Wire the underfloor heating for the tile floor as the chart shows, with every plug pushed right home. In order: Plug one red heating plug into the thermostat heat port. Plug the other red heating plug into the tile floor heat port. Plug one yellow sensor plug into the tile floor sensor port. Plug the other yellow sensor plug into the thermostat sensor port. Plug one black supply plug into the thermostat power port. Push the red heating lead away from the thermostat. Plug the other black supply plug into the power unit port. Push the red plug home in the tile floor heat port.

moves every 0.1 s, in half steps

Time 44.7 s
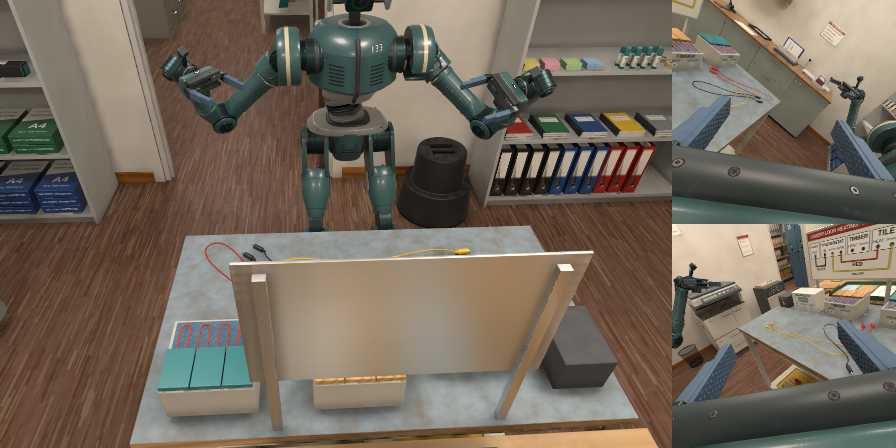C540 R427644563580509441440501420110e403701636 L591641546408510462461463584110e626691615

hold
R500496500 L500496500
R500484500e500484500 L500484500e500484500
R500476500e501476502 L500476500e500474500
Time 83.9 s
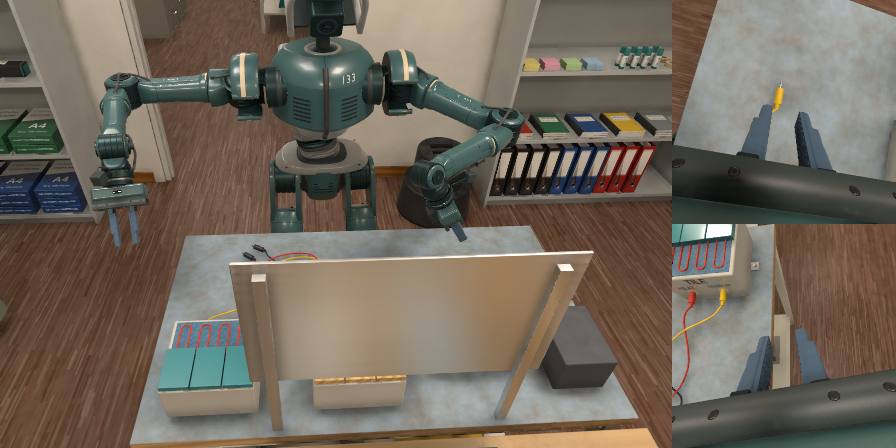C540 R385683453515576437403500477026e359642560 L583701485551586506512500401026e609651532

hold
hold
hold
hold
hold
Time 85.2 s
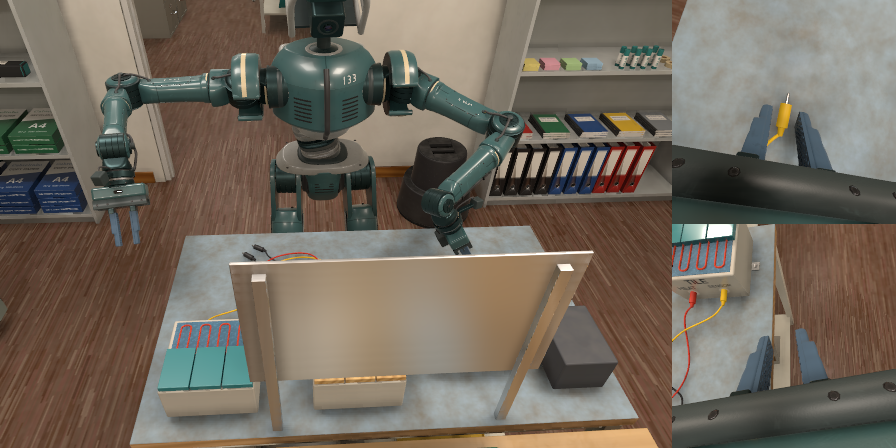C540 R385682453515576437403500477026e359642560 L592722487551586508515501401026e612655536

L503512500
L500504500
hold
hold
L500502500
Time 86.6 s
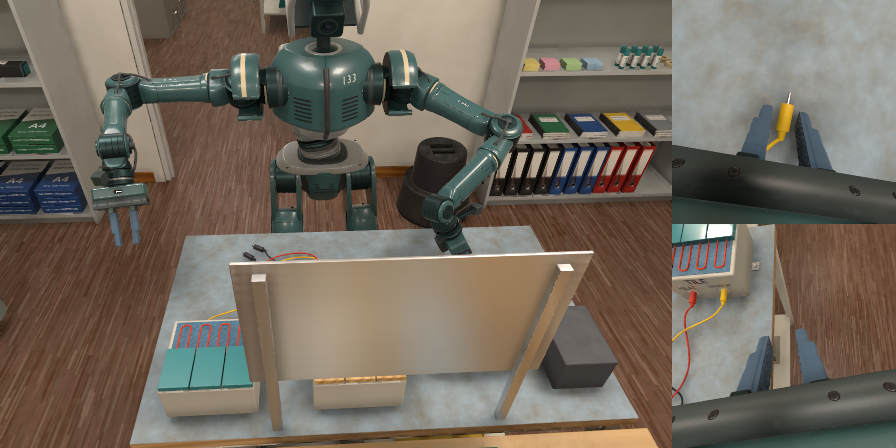C540 R385683453515576437403500477026e359642560 L592726487551586508515500401026e611657536

hold
hold
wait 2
L500500500499498498474
hold
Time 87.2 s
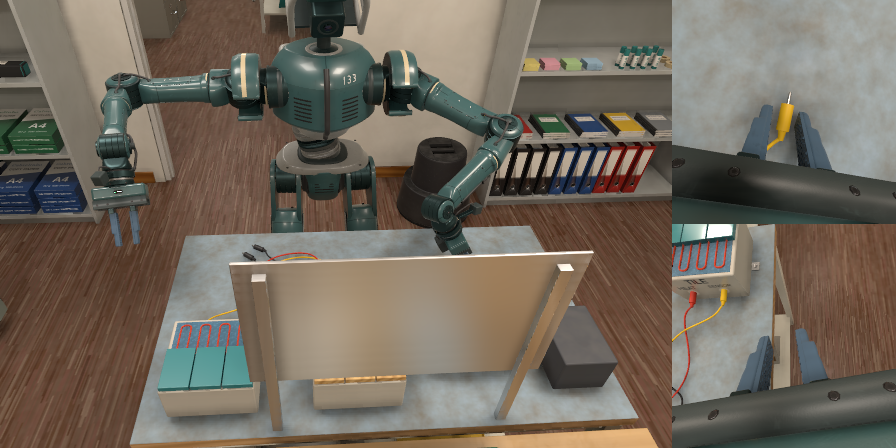C540 R385683453515576437403500477026e359642560 L592726487551585508516500401021e611657536

L500500500500500500500
hold
hold
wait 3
L500472497500508500500
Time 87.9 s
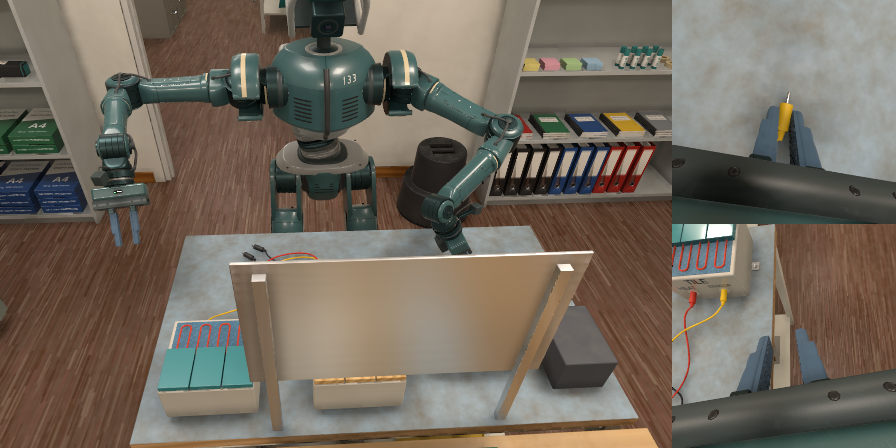C540 R385683453515576437403500477026e359642560 L592726487551586508515500401012e611657536

L498442491500520500500
L491426476500536500500
L486430463500550500500
L481446451500558500500
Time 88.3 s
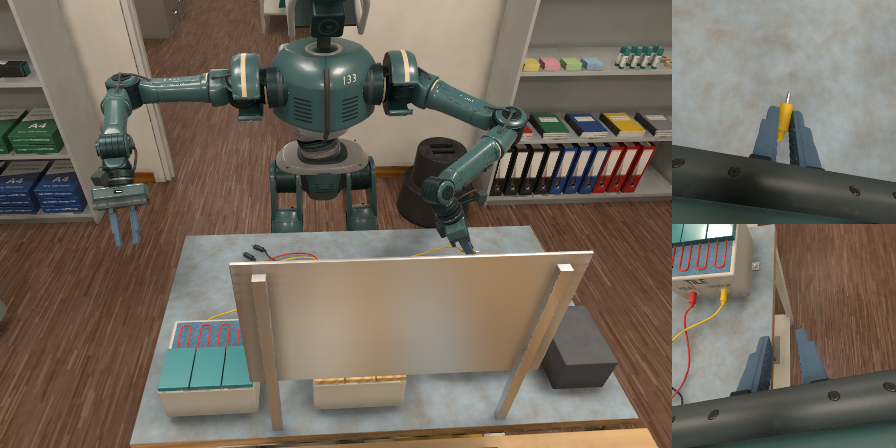C540 R385683453515576437403500477026e359642560 L590713482551586495491500400012e613651537

L479466445500562500500
L475482443499562498500
L474492444499562498500
L474500444500562500500e500492500
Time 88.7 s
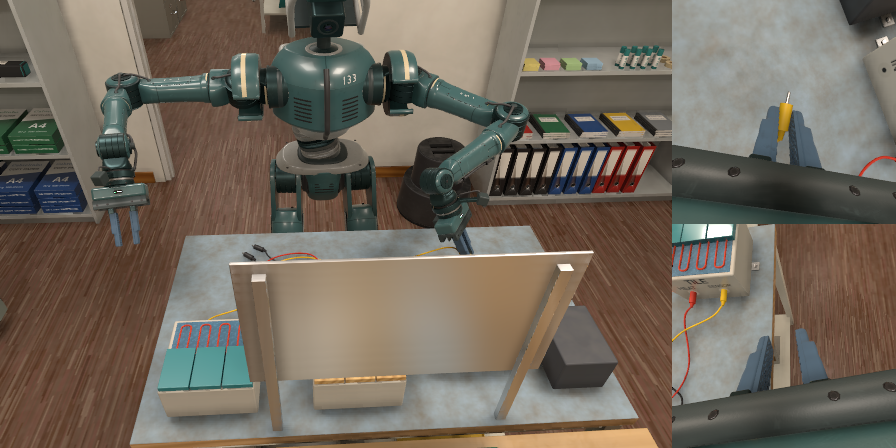C540 R385683453515576437403500477026e359642560 L586708472546586475452500412012e613649537

L474504444498562501500e501492502
L472512446498564501500e502498503
L471518447500564500500e501504502
L472522446500562500500e498504497
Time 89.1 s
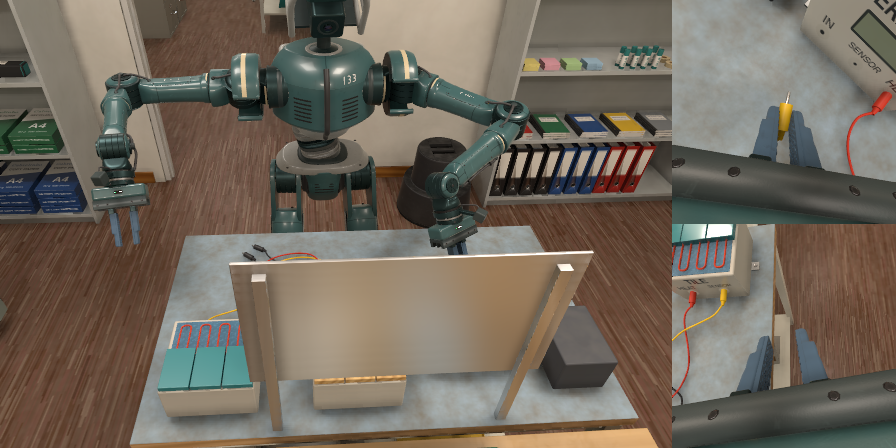C540 R385683453515576437403500477026e359642560 L579710458527586456415500448012e613648537

L472528443498560501500
L478532436498554501500
L482532435498546501500
L488526443500532500500
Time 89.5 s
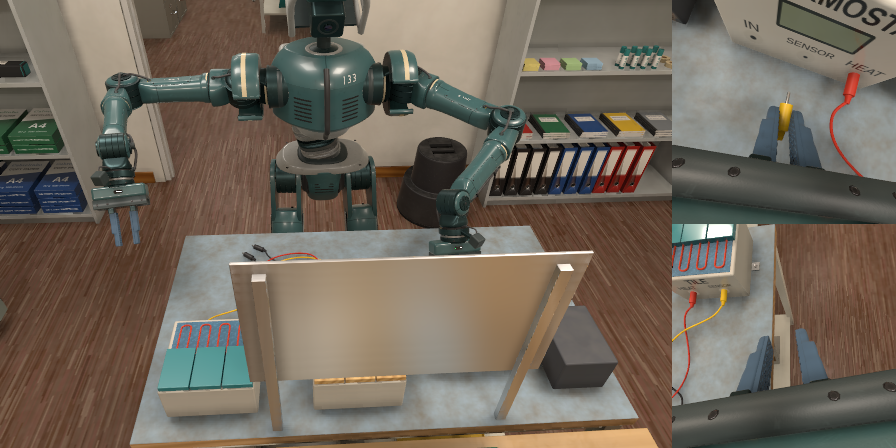C540 R385682453515576437403500477026e359642560 L575716445508586449401500485012e611650533

L495520455500520500500
L499510476
L499504493
hold
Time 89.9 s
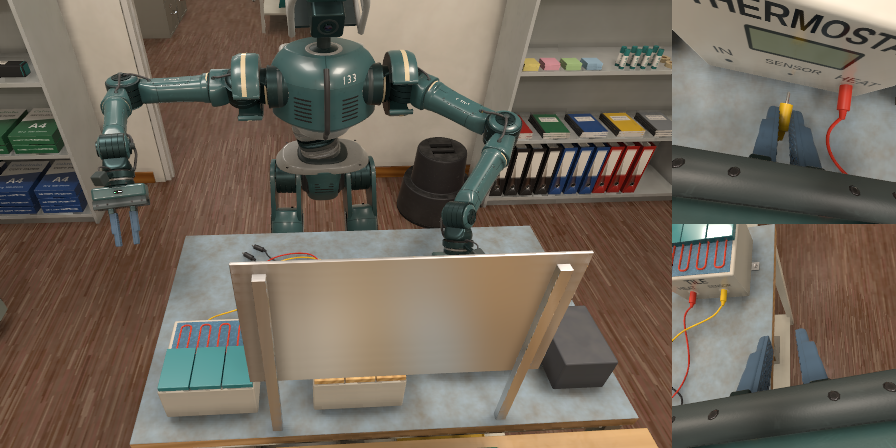C540 R385683453515576437403500477026e359642560 L574719439503586448400500494012e608652530

hold
L500500497
L502502493
L504502489
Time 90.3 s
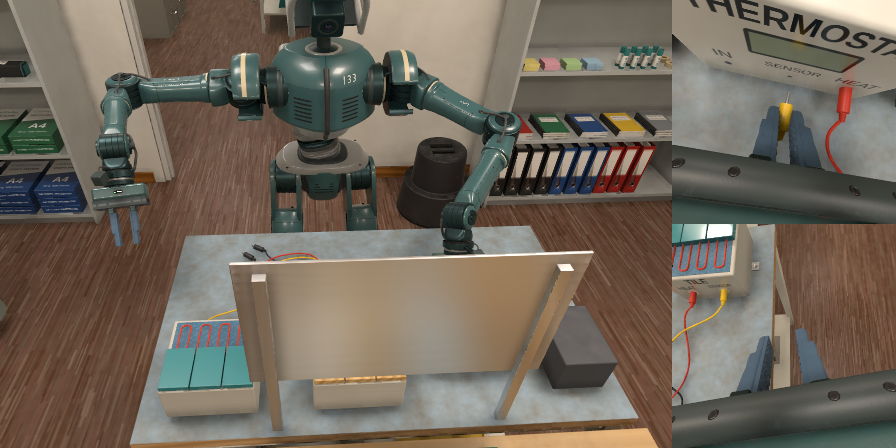C540 R385683453515576437403500477026e359642560 L574719438503586449400500494012e607652530

L504500489
L504500489
L503500488
L501500489
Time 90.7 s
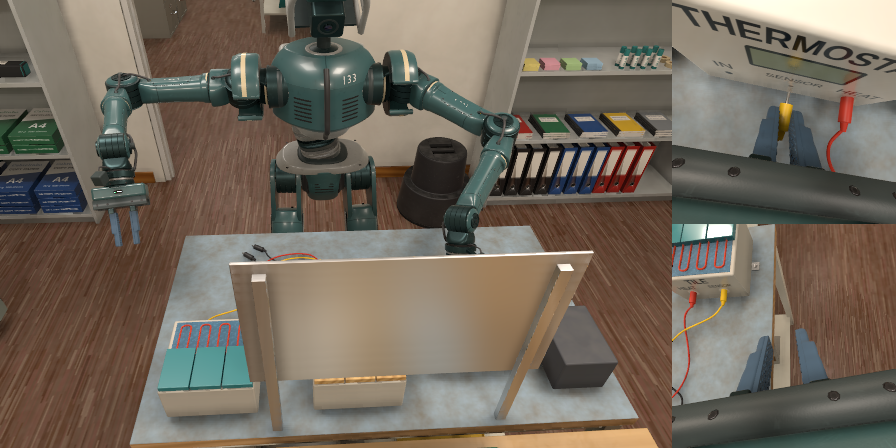C540 R385683453515576437403500477026e359642560 L575719436503586449400500494012e606652528

L500500490
L501500492
L500500490
L501500489
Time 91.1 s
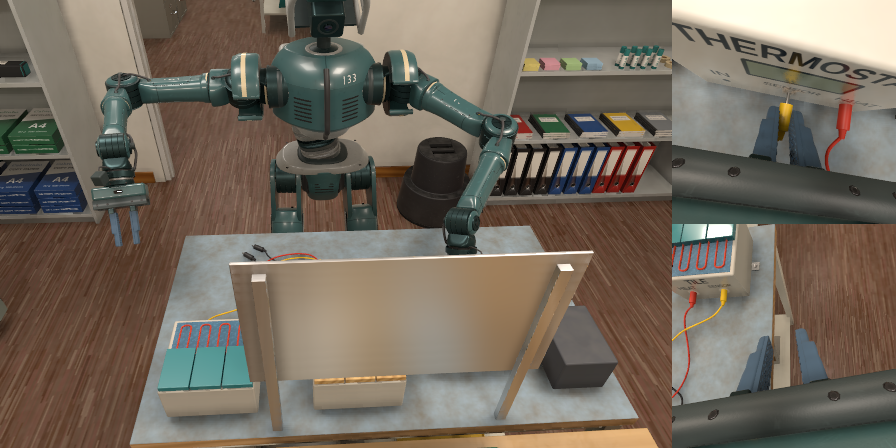C540 R385682453515576437403500477026e359642560 L575719434503586449400500494012e605653527

L501500489
L501498489
L502498486
L502498483497500500500
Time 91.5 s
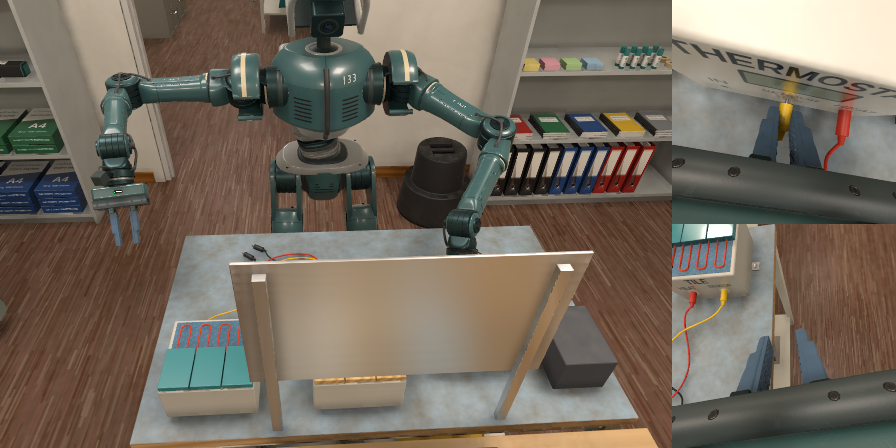C540 R385682453515576437403500477026e359642560 L575719432503586449400500494012e603653526

L502498486
L502498483
L501498479
L503498478
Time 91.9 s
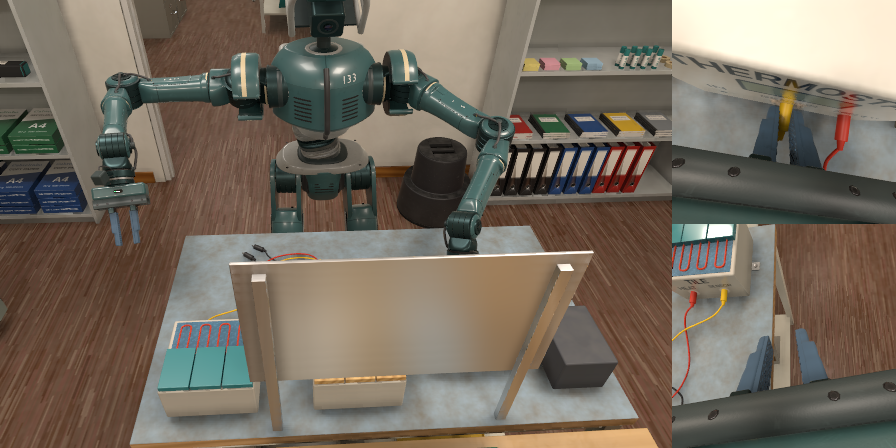C540 R385682453515576437403500477026e359642560 L575719431503586450400500494012e602653525

L501498489
L502498493
hold
hold
L500500500500500500500
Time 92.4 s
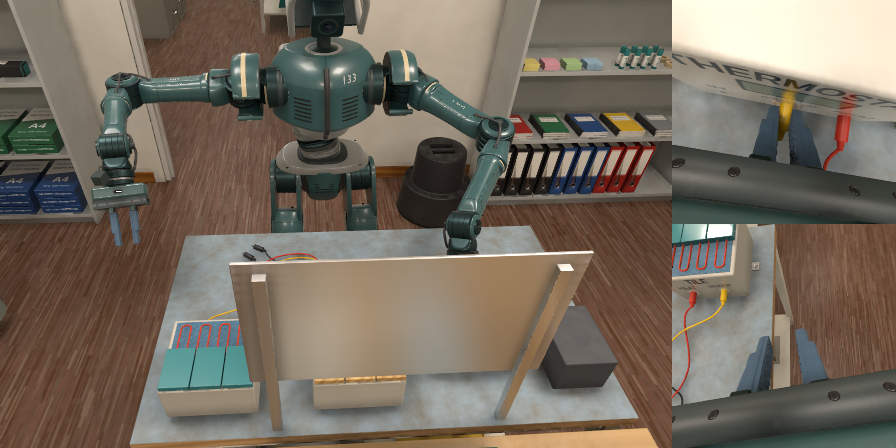C540 R385682453515576437403500477026e359642560 L575719431503586449400500494012e602653525

hold
hold
hold
hold
L500500500500500500513
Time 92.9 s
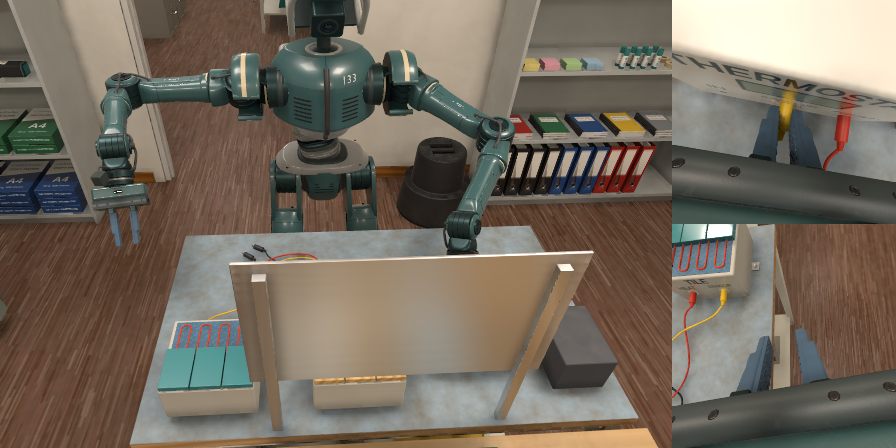C540 R385683453515576437403500477026e359642560 L575719431503586449400500494012e602653525

hold
hold
hold
L495488507498506501500
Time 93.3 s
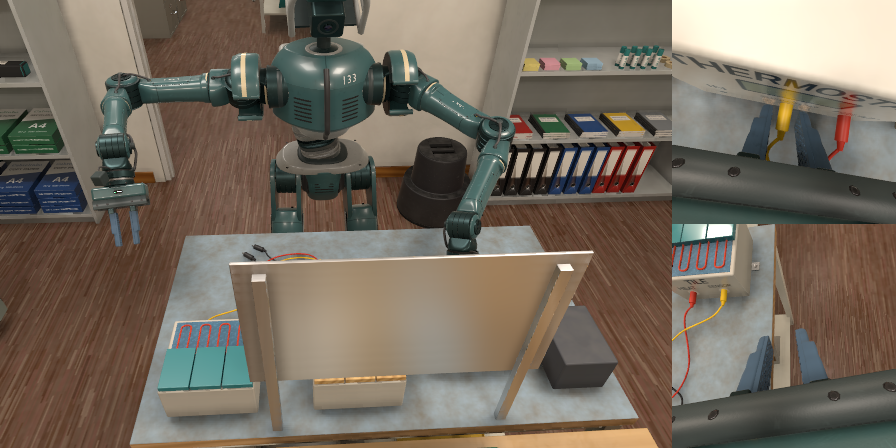C540 R385683453515576437403500477026e359642560 L575719431503586449400500494025e602653525

L488468517497516500500
L469454532499528498500
L443452548500542500500
L421458555500550500500
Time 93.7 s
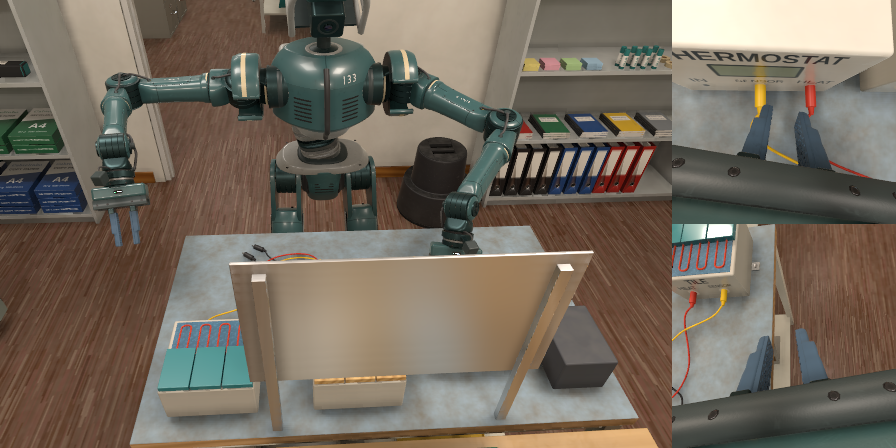C540 R385683453515576437403500477026e359642560 L566710439490585449402500519025e607650530

L410468554500552500500
L402478550500554500500
L398486548501554502500
L395492548501552502500e484498482
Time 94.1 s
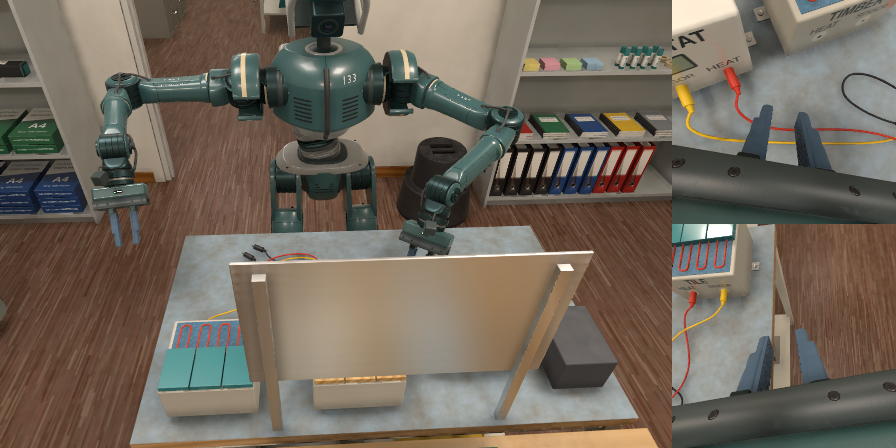C540 R385683453515576437403500477026e359642560 L545705449471585457417500555025e608649530

Re500500500 L395494548500552500500e479496476
L395494548500552500500e472500471
L396498549500552500500e467508468
L398496548500552500500e463504466
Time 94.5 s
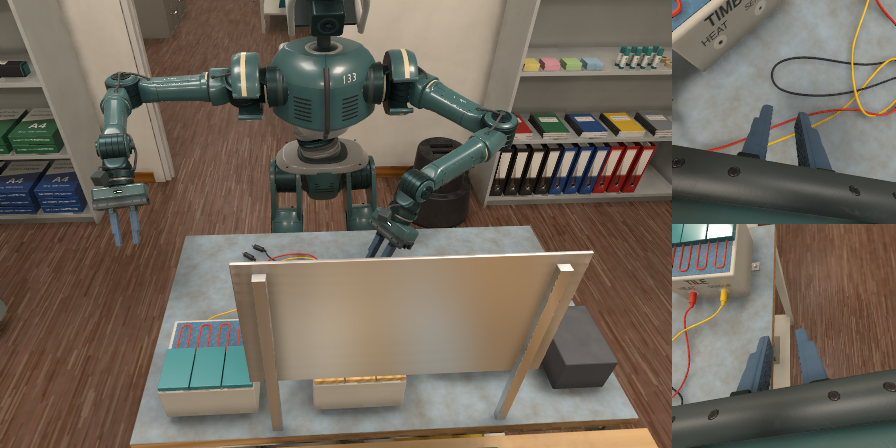C540 R385683453515576437403500477026e359642560 L522704459457585470444500583025e603648525

L399498549500554500500e460506465
L399494547501554502500
L400498548501552502500
L402498547500552500500
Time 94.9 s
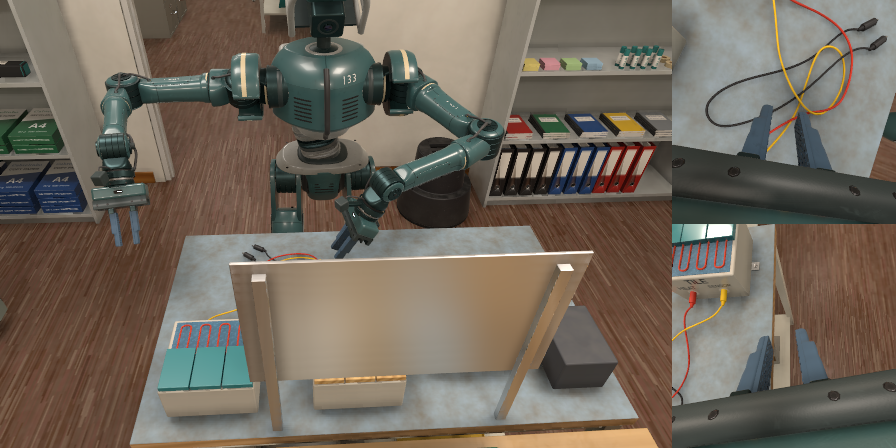C540 R385682453515576437403500477026e359642560 L500704470449585490480500598025e592650517

L403500549500552500500
L403500549500552500500
L403502549500552500500
L406506549500552500500
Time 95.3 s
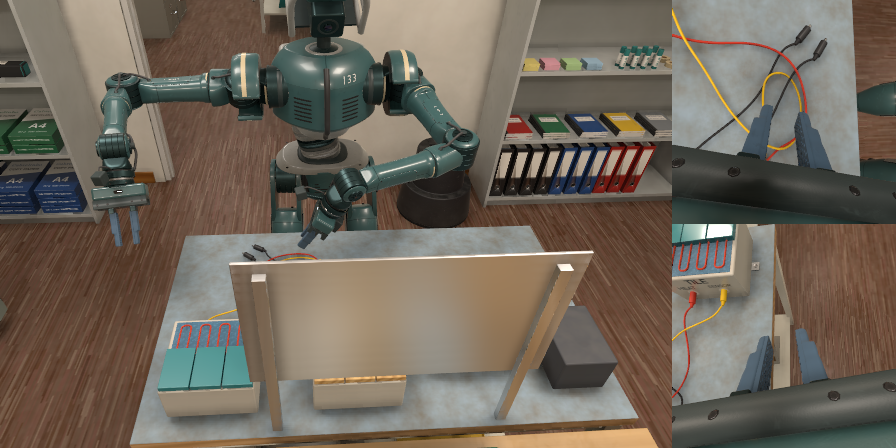C540 R385682453515576437403500477026e359642560 L482704479449585508515500599025e576653509

L407512550500552500500
L412520547500550500500
L422528544500544500500
L440532534498534501500
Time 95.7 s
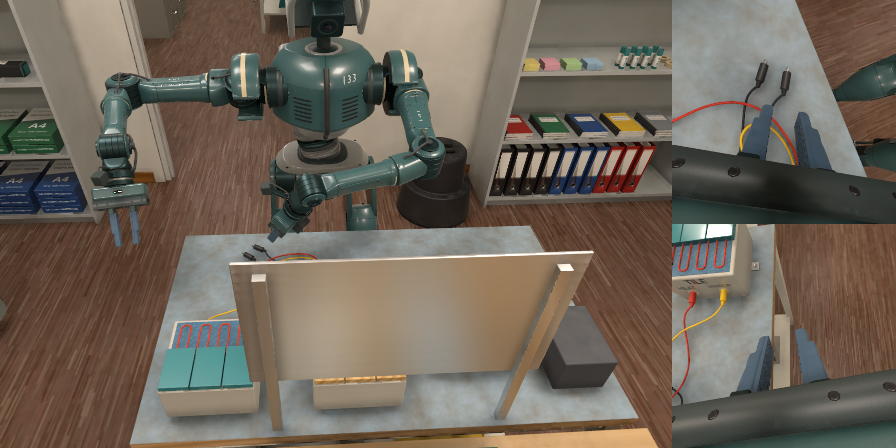C540 R385683453515576437403500477026e359642560 L461709490456585528552499585025e556657505

L461534525498522501500
L480526513500512500500
hold
L498502501
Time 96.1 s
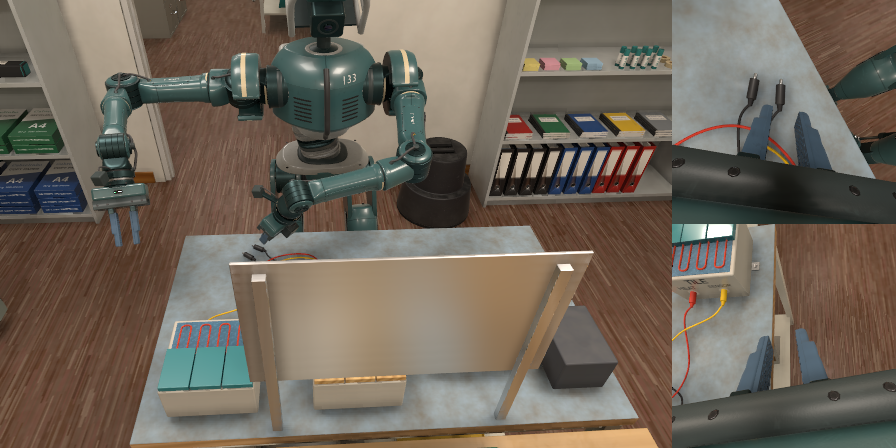C540 R385683453515576437403500477026e359642560 L457713492458585531559499581025e548660505

hold
hold
L488518504500488500500
L473538511498478501500
L467550516497478500500
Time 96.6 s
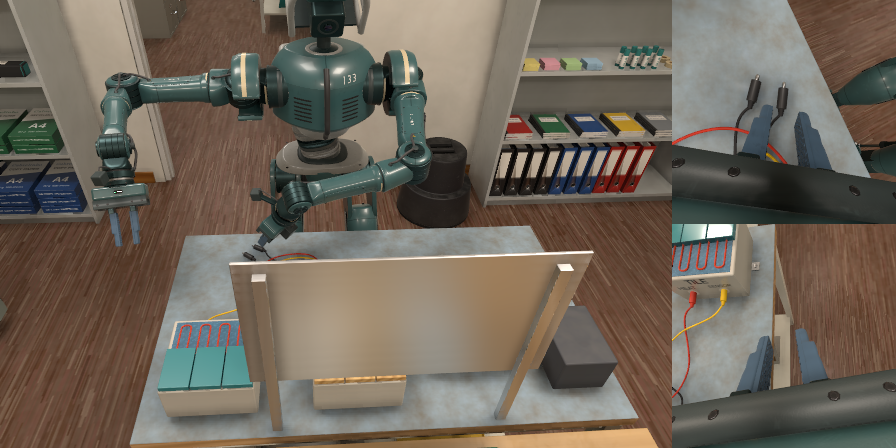C540 R385683453515576437403500477026e359642560 L455717493456585527552500585025e548662506

L470550516499484498500
L477540510500492500500
L489528506
L497514502
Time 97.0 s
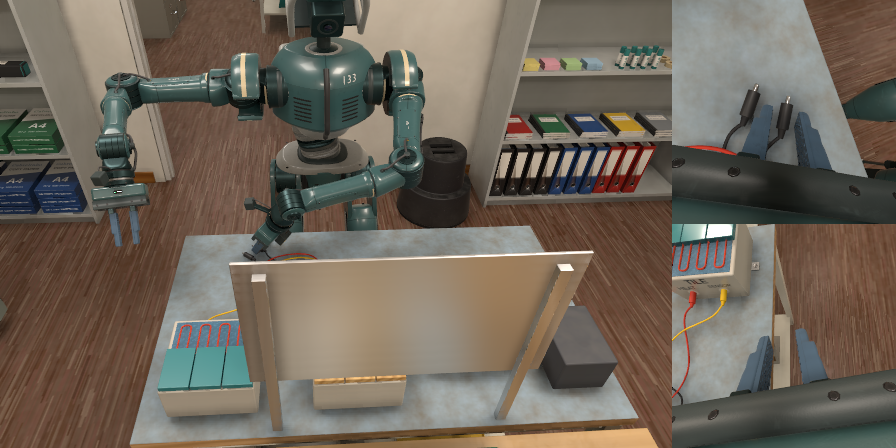C540 R385683453515576437403500477026e359642560 L450726496454586524546500589025e545666507

hold
hold
L500500500500500500474
hold
hold
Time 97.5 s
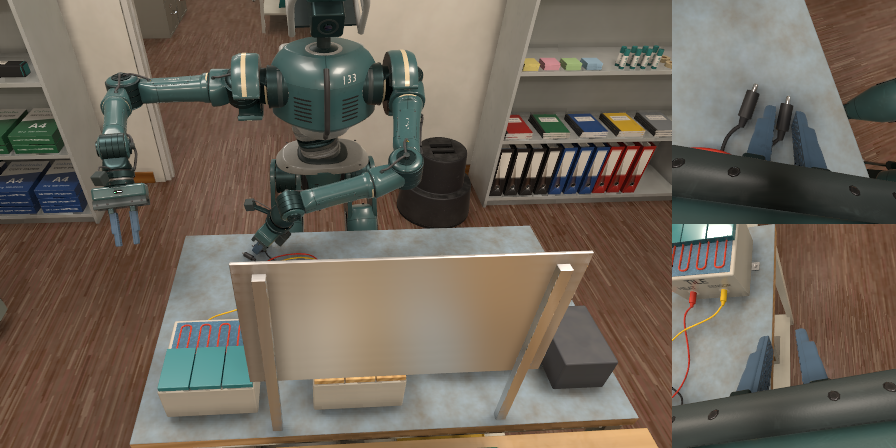C540 R385683453515576437403500477026e359642560 L450726496454586523546500589015e545666507

hold
hold
hold
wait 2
L508476497500492500500
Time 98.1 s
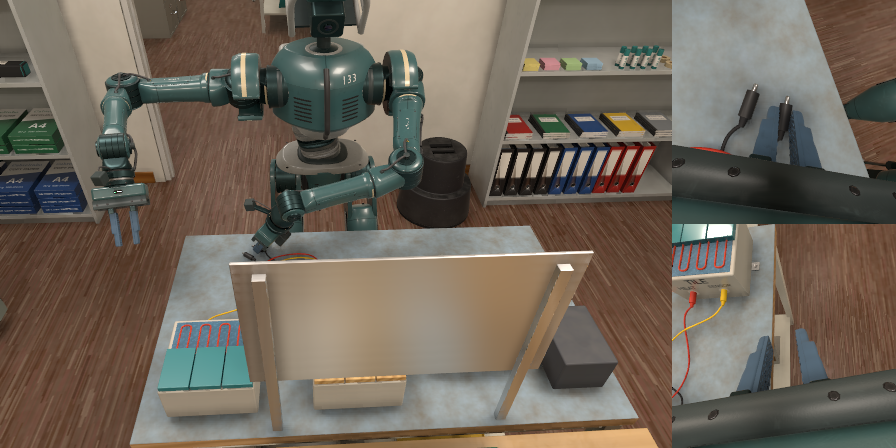C540 R385683453515576437403500477026e359642560 L450726496454586523546500589012e545666507

L518450491500480500500
L546438481500468500500e564452488
L573440473500460500500
L592452465500456500500
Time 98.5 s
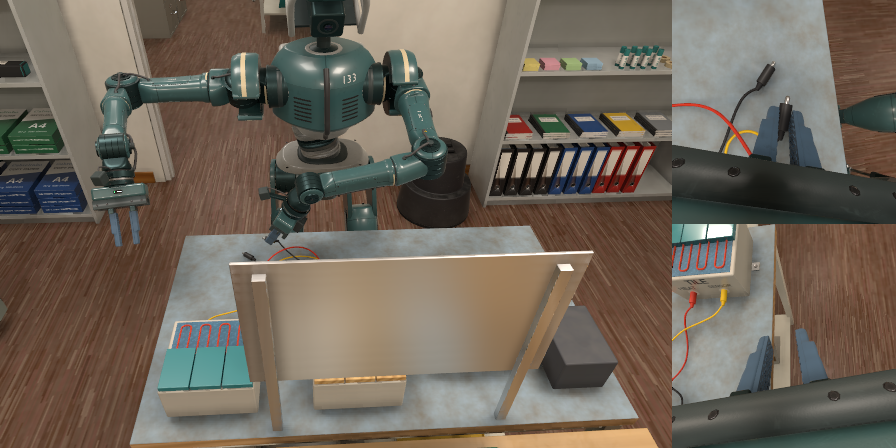C540 R385682453515576437403500477026e359642560 L459715492450586512525501597012e558657505

L600464462503454500500
L604476461503454500500
L609484460502456499500
L611490460500456500500
